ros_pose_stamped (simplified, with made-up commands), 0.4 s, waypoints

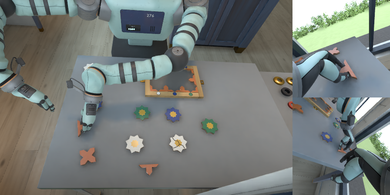R 518 -348 922, 0 0 -100, 42 91 0, 28, tips 13 11 104, 13 68 105, 5 36 62. L 571 -214 872, 10 -40 -91, -97 -25 0, 8, tips 13 -24 104, 13 -53 105, 6 -36 57. Base. Camera 843 -25 1482, -56 7 -83, 1 100 7
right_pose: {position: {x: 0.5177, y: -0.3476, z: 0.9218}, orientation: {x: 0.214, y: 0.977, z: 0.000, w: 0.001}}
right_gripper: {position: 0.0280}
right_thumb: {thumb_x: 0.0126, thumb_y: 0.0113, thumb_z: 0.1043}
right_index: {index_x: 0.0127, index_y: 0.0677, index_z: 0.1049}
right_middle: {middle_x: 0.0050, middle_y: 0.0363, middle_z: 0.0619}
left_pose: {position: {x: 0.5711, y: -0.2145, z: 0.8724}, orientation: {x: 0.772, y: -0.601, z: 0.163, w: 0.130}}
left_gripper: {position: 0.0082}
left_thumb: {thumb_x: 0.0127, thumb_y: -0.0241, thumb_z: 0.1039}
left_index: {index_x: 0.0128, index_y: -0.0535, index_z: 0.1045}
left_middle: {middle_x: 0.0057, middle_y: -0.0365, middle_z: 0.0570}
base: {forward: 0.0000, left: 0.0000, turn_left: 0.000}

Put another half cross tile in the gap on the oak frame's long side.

right_pose: {position: {x: 0.5177, y: -0.3477, z: 0.9218}, orientation: {x: 0.210, y: 0.978, z: -0.002, w: 0.003}}
right_gripper: {position: 0.0282}
right_thumb: {thumb_x: 0.0126, thumb_y: 0.0111, thumb_z: 0.1043}
right_index: {index_x: 0.0127, index_y: 0.0679, index_z: 0.1049}
right_middle: {middle_x: 0.0048, middle_y: 0.0367, middle_z: 0.0618}
left_pose: {position: {x: 0.5709, y: -0.2141, z: 0.8857}, orientation: {x: 0.772, y: -0.601, z: 0.163, w: 0.129}}
left_gripper: {position: 0.0000}
left_thumb: {thumb_x: 0.0127, thumb_y: -0.0282, thumb_z: 0.1038}
left_index: {index_x: 0.0130, index_y: -0.0505, index_z: 0.1037}
left_middle: {middle_x: 0.0056, middle_y: -0.0364, middle_z: 0.0570}
base: {forward: -0.0004, left: -0.0002, turn_left: 0.000}
